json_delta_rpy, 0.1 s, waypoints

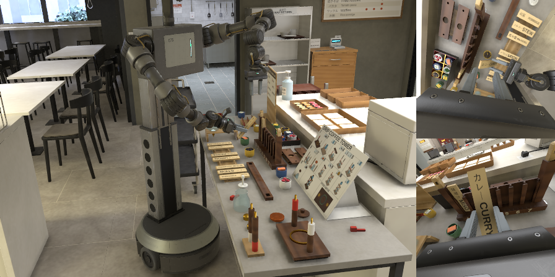R 443 163 164, 49 79 -37, 84 -54 -4, 35. L 506 183 377, 0 0 -100, -48 -87 0, 34. Base. Camera 1722 -1397 855, -66 66 -35, 71 70 -3

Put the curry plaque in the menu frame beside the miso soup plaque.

{"right": {"position": {"x": 35.1, "y": -21.6, "z": 30.0}, "rotation": {"roll": 15.6, "pitch": -10.7, "yaw": 0.1}, "grip": 0.23}, "left": {"position": {"x": 9.7, "y": -15.7, "z": 8.0}, "rotation": {"roll": 0.0, "pitch": 0.0, "yaw": 0.7}}, "base": {"forward": -0.1, "left": 0.0, "turn_left": 0.0}}
